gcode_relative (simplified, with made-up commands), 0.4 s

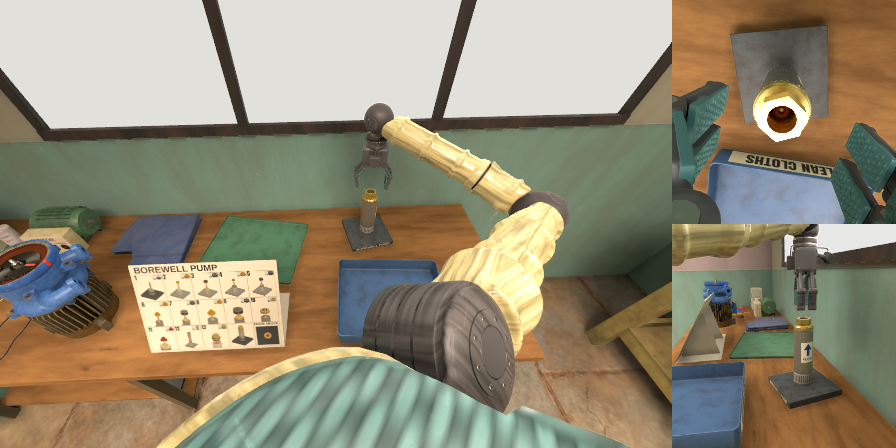R 429 -787 273, 0 0 -100, -89 -46 0, 88. Base. Head -55 45. Camera 96 -91 849, 40 -57 -72, -82 -57 -1

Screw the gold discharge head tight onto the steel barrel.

G91 G1 X-0.1 Y-0.4 Z57.5 A0.1 B-0.1 C0.0 S112.0
